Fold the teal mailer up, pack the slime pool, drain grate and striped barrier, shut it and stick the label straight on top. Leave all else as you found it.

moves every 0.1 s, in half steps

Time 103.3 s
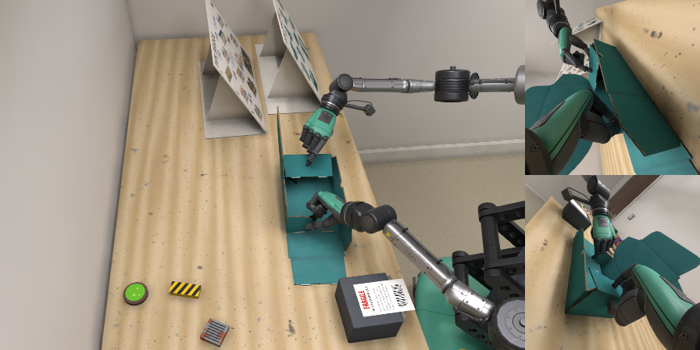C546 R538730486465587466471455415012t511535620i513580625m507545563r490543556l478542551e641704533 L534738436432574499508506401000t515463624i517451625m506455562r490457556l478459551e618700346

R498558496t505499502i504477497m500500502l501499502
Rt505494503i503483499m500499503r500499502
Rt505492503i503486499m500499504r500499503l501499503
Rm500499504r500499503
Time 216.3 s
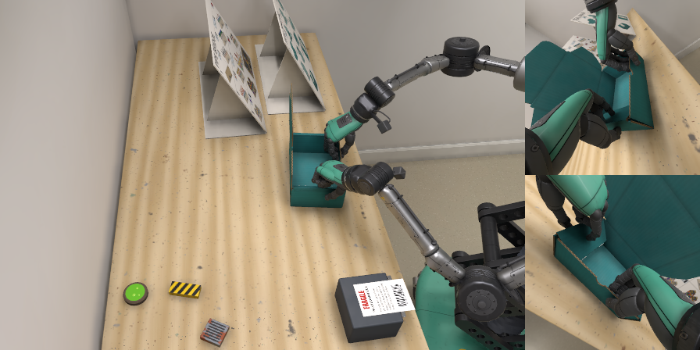C546 R558734492509600501402509484000t513540624i521554625m503551626r488548622l473549610e646688547 L546732457472596507537517409011t515469623i515428625m506457570r490459562l478461556e621727380

hold
Li501508498
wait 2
L493510499493498495500
L490516503486496489500
L488520504483496488500
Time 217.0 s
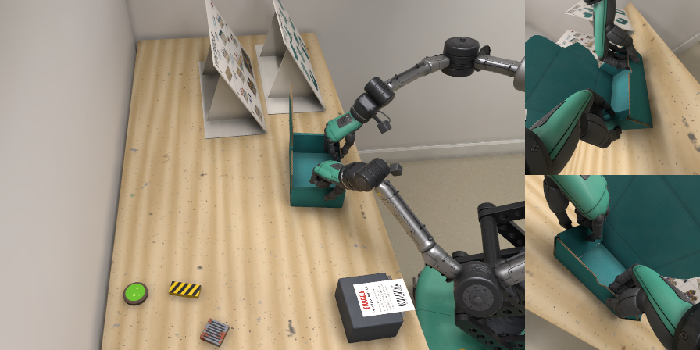C546 R558734492509600501402509484000t513540624i521554625m503551626r488548622l473549610e646688547 L545734457477597501539510409009t516468623i516432624m506457570r490459562l478461556e619725382

L490520503486496489500
L493516499489496492500
L495512498
hold
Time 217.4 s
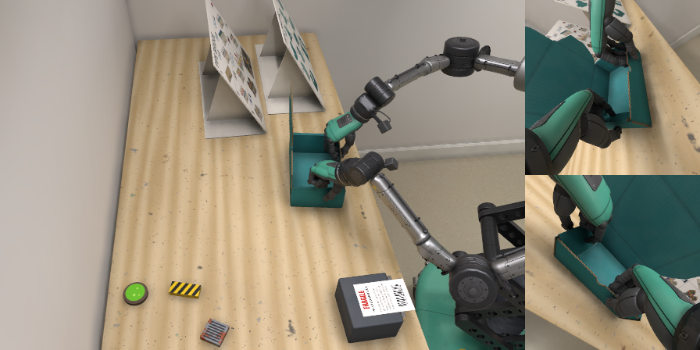C546 R558734492509600501402509484000t513540624i521554625m503551626r488548622l473549610e646688547 L545735458480598496541504409009t516468623i516432624m506457569r490459562l478461556e617723384

hold
L496512496505502502500
Rt499532483m502489494r500495497 L497512495513502504500
L497512495517502507500i500503500
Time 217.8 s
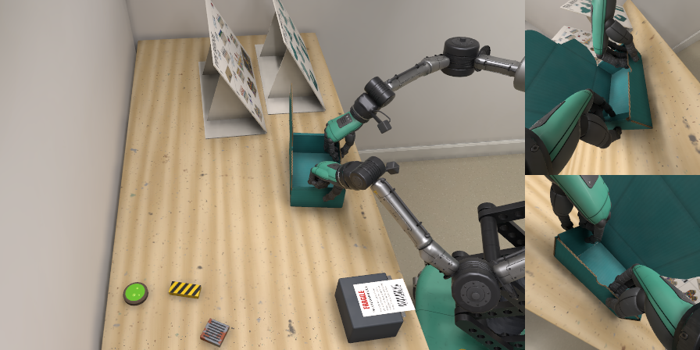C546 R558734492509600501402509484000t514540624i521554625m505551626r488548621l473549610e646688547 L545735458478598502539511409010t516469623i516433624m506456569r490459562l478461556e618724383

L496512493517504507500t500498499
Rm499487492 L498512492522506509500t500496499i500504500
L500514491529506513500
L500514491531506513500i500505499
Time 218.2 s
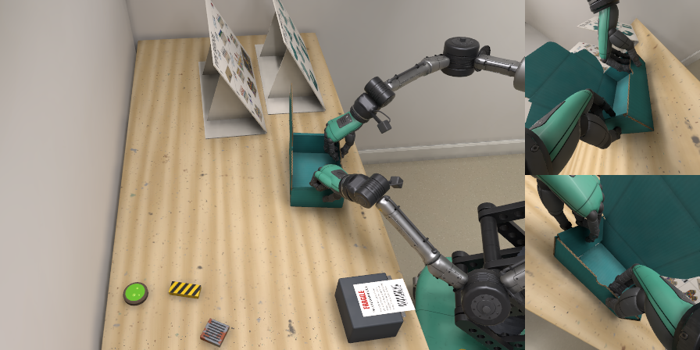C546 R558734492509600501402509484000t514540624i522554625m505551625r487548621l473549610e646688547 L545734458470593520534530411010t515469623i516432625m506456569r490459562l478461556e624729379

L500516491530504512500t501494499i500508498
L498522492520502508500i501509498
L497526495t501493499i501510498m500501500r500500499l501499499
L496526497t501493498i501512497
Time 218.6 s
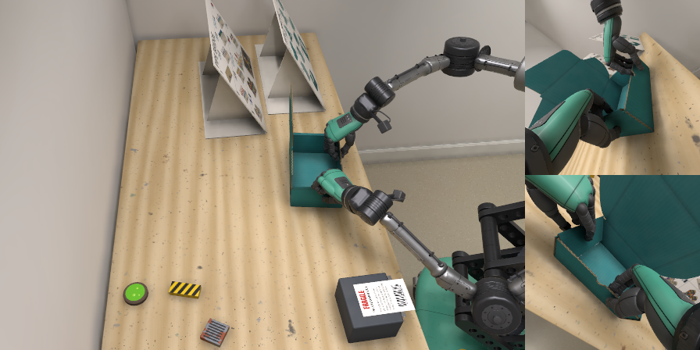C546 R558734492509600501402509484000t514540624i522554625m505551625r487548621l473549610e646688547 L545735457466589531530542414008t515467623i516433625m506455569r490459562l479460556e629733376

Lt501491498i501513497m500501500
Lt502490497i502514496m500501500r500500499
Lt502489497i502515496l500500499
Lt502488496i502516495m500501500r500500499
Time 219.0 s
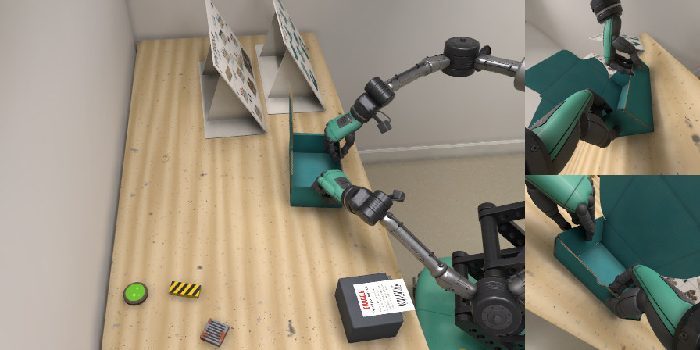C546 R558734492509600501402509484000t514540624i522554625m505551625r487548621l473549610e646688547 L545735457466589531530542414007t515466623i516434625m506455568r490459561l479460555e629733376

Lt502487496i502517495
Lt502486495i502518494m500502499r500499499
Lt503485495i503519494m500502499l500500499
Lt503484494i503520493r499499499
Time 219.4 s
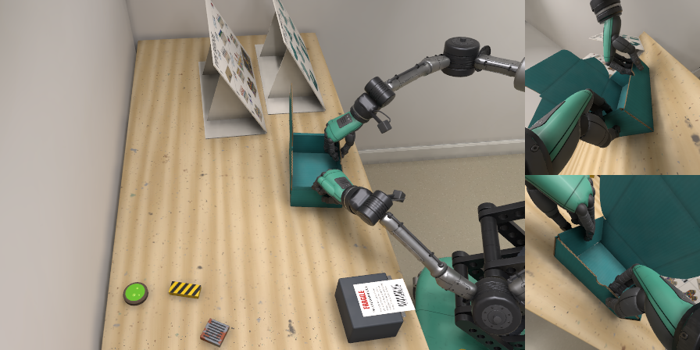C546 R558734492509600501402509484000t514540624i522554625m505551625r487548621l473549610e646688547 L545735457466589531530542414006t514465623i516434625m506455567r490458560l479460554e629733376

Rt500532484 Lt503483494i503521493
Lt503482493i503522492m500501499r500500499
hold
Lt503480492i504524491r500500499l500499499
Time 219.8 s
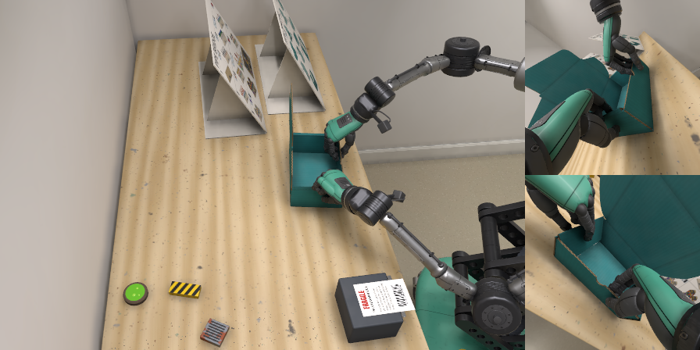C546 R558734492509600501402509484000t514541624i522554625m505551625r487548621l473549610e646688547 L545735457466589531530542414006t514465622i516434625m506454566r490458559l478460554e629733375

hold
Lt504479492i504526490m500501499r500500499
Lt503478491i503527489r500499498l501500499
L496524502t503482493i501523491m500501498
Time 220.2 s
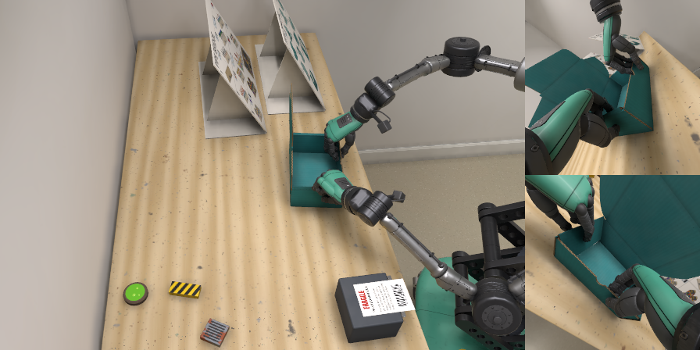C546 R558734492509600501402509484000t514541624i522554625m505551625r487548621l473549610e646688547 L545735457466589531530542414004t514464622i517435625m506454565r490458558l478459552e630733375

L496526502t503485495i500520493r500499498l500499499
L496528500t503487496i502518494l500499499e510508506
L494530501491498496500t503488496i502516495m500501499
L493532504479494488500t503489497i502515496
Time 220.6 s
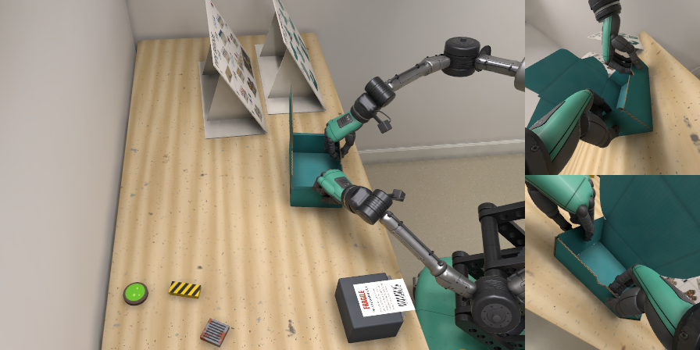C546 R558734492509600501402509484000t514541624i522554625m505551625r487548621l473549610e646688547 L545735457467590528531539413005t513464622i515435625m507453563r490457556l478458551e629733377

Rt500531483i498484493r502494497 L494536505468492485500t503490497i502514496m500501499
L492538506465492484500
L493540504473494487500t503491497i502512496
Li502510497
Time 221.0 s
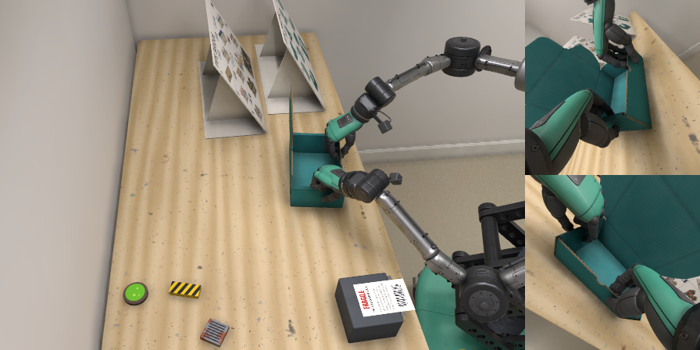C546 R558734492509600501402509484000t514541623i520554625m505552626r488548621l473549610e646688547 L545736458473596510537520409003t513465622i516439624m507454560r490457556l478458551e623728380

Rt500530484i500482492m500486492r501494497 L495538498495498494500t503491498
hold
hold
Ri500483492m501488493 Lt504482493i502517493m500501504
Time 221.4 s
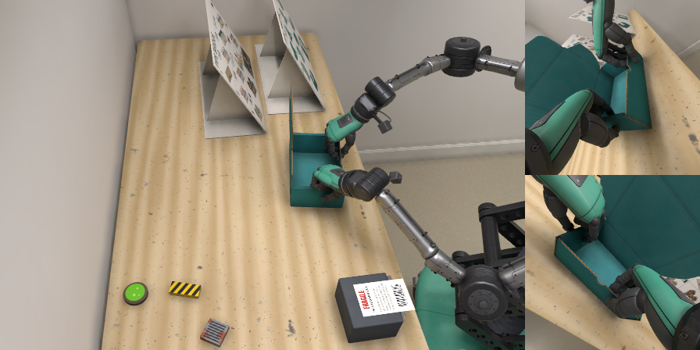C546 R558734492509600501402509483000t514541623i520554625m504551625r488548621l473549610e646688547 L545736458473596509537519409003t513465623i516440624m507454560r490457556l478458551e622728381

Lt505473488i504526488
Ri499484493m502489494 L495536498t506472487m500501503
Ri497485494m502490496 L495532498503500496500t506471487i505526488
Rm502489495 L495528498505502497500
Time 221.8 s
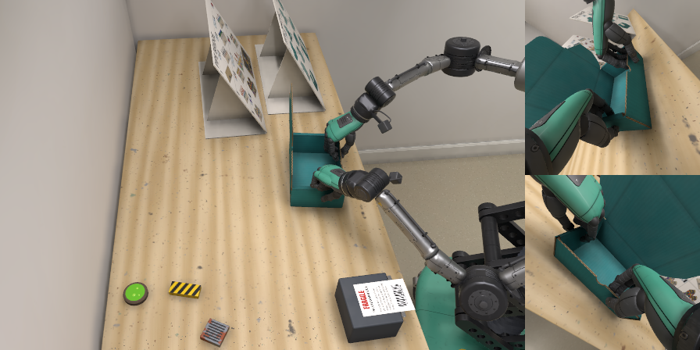C546 R558734492509600501402509484000t514541623i521555625m504552626r488548621l473549610e646688547 L545736458473596510537520409000t512464623i517443623m507454560r490457556l478458551e622728381

Ri498484493m501487493 L496524496505502497500
L494524496504500498500i505525487
L495524498
Ri499484493m502490495
hold
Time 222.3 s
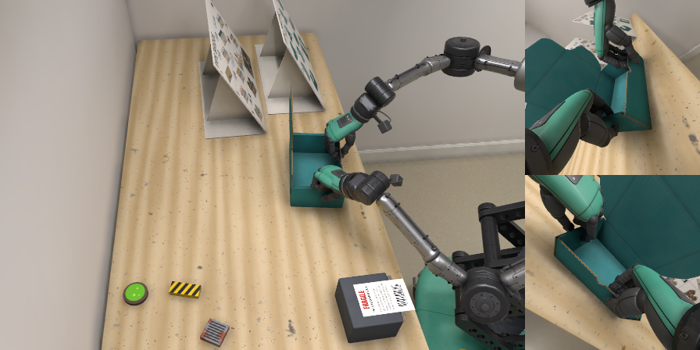C546 R558734492509600501402509484000t514541624i522554625m503551626r488548621l473549610e646688547 L545736458472595513536522410000t512464623i516443624m507454561r490457556l478458551e623729380

hold
Ri497485493m502488494 L494526496506502499500t506475489i504521490
L496528496518504505500t506478491i504518492
Rm500486492 L496530493524504508500t506480493i503516493
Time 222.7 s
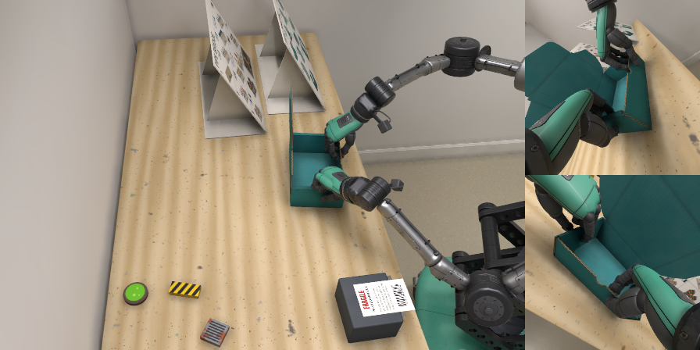C546 R558734493509600502402509484000t514541624i521554625m508552626r488548621l473549610e646688547 L545736458469593520534531411000t512464623i520444624m506453562r490457556l478458551e625730379

Ri499484493m498481488 L496532493526504507500t505482494i500514494
L496534496510502502500t505483494i498512494
Rm500486492 L494536501487498493500t505484494i500512495
Rm501489494 L491536504471494486500t505485495i501512495m500502500
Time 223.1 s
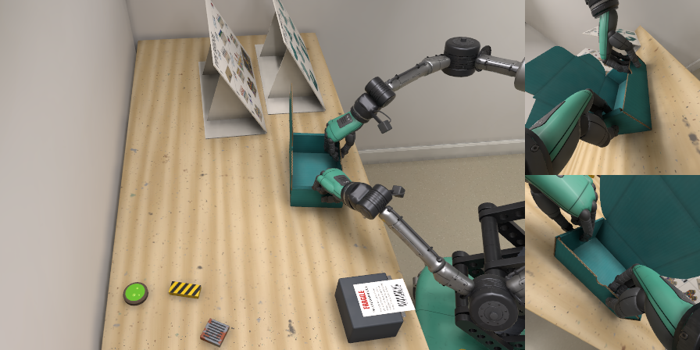C546 R558734492509600501402509484000t514541624i522554625m504551626r488548621l473549610e646688547 L545736457469592522533532411000t512464622i517444623m507453562r490457556l478458551e628732377

L489540505466492481500i501511495m500502500
L490540503472492485500t505486495i502509496
Rm503492496
L493538499495498494500
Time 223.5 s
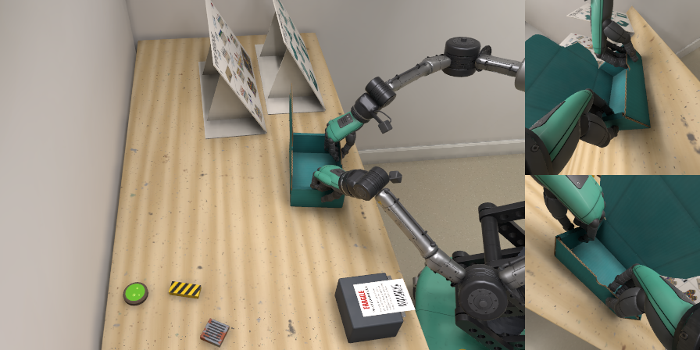C546 R559734492509600501402509484000t514541624i522554625m502551626r488548621l473549610e646688547 L545736458474596507538517409000t511463622i517445623m507454560r490457556l478458551e622727381

hold
Rm502488494
hold
Rm501487493 Lt505490497i500505498
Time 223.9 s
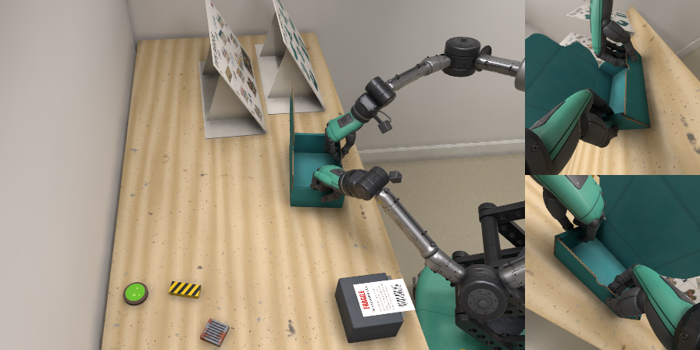C546 R559734493509600502402509484000t515541624i522554625m505551626r488548621l473549610e646688547 L545736458474596507538517409000t511463622i517445623m507454560r490457556l478458551e622727381

Rm500485491 Lt505492498i500503499
L493534499506502499500t505494499i500501500
Rm501486492 L494530496520504504500t505495499i499500500
L494532496513502500500t505495499
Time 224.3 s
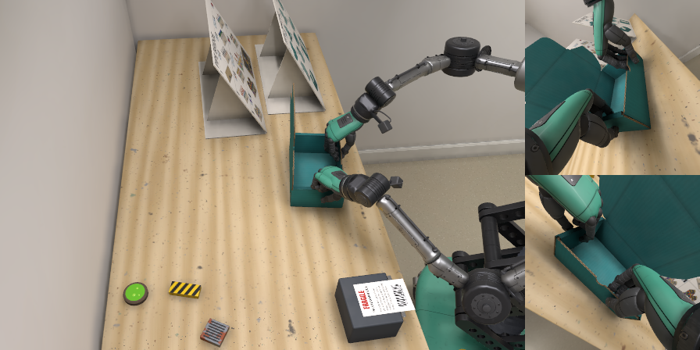C546 R559734492509600501402509484000t514541624i522554625m502551625r488548621l473549610e646688547 L545736458471594516535526410001t511465623i516444623m507453561r490457556l478458551e624729379

Rm501489494 L493534499491498491500i500499500
Rm503491495 L492536502479496488500t505495499i500499500
L491536500486496489500
Lt504496499
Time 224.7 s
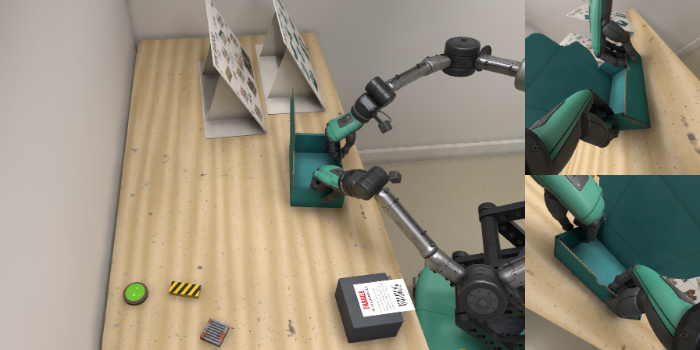C546 R559734493509600501402509484000t514541624i522554625m504551626r488548621l473549610e646688547 L545737458474596507537517409002t512465623i516443623m507454560r490457556l478458551e622727381

Rm502488493 Li500499500
Lm500500502
Rm500486491 L495524498498498496500t504498500i500498501m500500504r500501501l501501501
Rm498482489r501495498 L497508499499500498500t504503501i499494502m500502509r500502504l500500503
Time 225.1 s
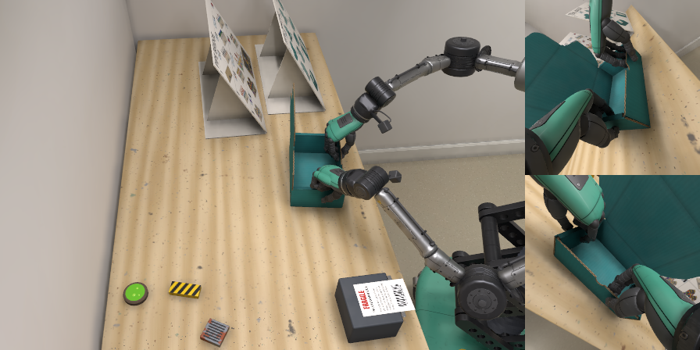C546 R558734493509600501402509484000t515540624i522554625m506551625r488548621l473549610e646688547 L545736458474596506538516409003t512466623i516441624m507454560r490458557l479459552e622727381

L498502501500500500500t503509502i498489502m500504510r500502507l501502506
Rt500531484m500486492 Lt502510501i499490501m499501512r500501504l500501504
Rm501489494 Lm499499509r500500502
Lt500504500m499498508r500500502l500500502
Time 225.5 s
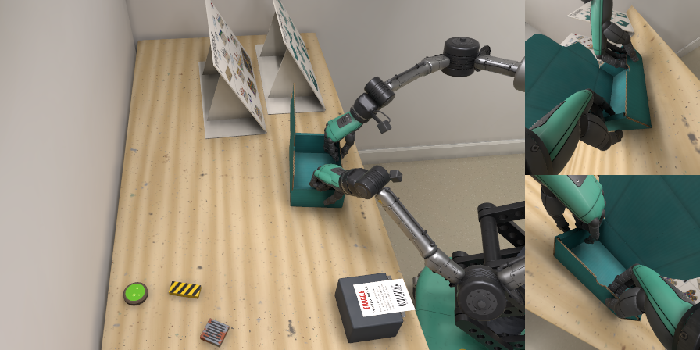C546 R558734492509600501402509484000t514540624i522554625m505551625r488547621l473549610e646688547 L545736457473596507538517409017t515476624i515430625m506457570r490459562l478460556e622727381

L496488502m500498507
L496454502m500499506r500500502
L499426503m500499504r500500502l500500501
L504414503m500500499
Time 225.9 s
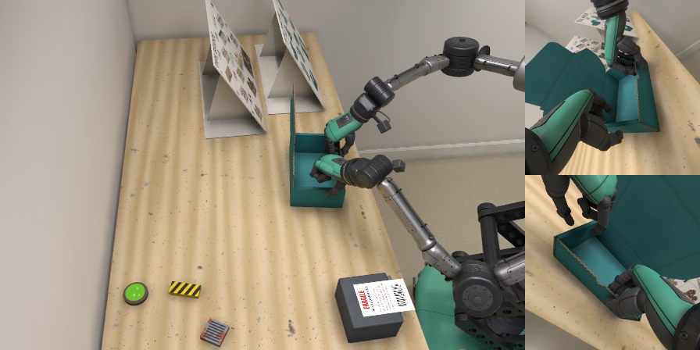C546 R558734492509600501402509484000t514540624i522553625m504550625r488547621l473549610e646688547 L545725458474596507538517409019t515477624i515430625m506456577r490459565l478460558e619724381

L518424500l500501501
L536438500
L540456500
L529472499
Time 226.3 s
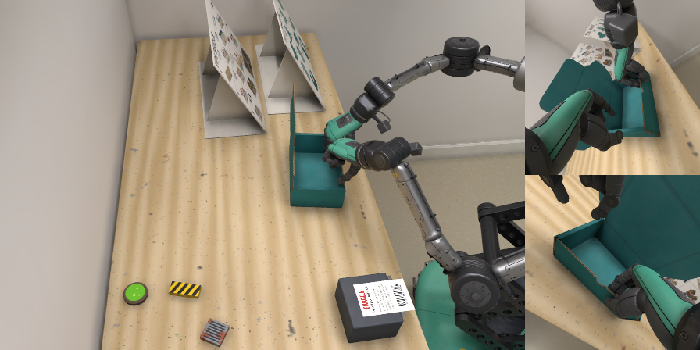C546 R558734492509600501402509484000t514540624i522553625m504551625r488547621l473549610e646688547 L552713458473596507538517409019t515477624i515430625m506456575r490459566l478461559e616721382

L515486499
hold
L501500502
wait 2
R499514498 L496502497
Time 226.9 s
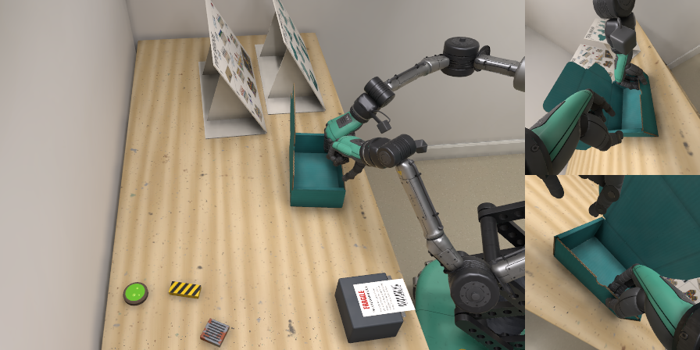C546 R558734492509600501402509484000t514540624i522553625m504550625r488547621l473549610e646688547 L554712457474596507538517409019t515477624i515430625m506456575r490459566l478461559e616721382

R492514479501496497500 L489502479500498500500
R482514460499492498500 L484502459
R477514445499490498500 L478502446500496500500
R476514443501490497500 L477502445
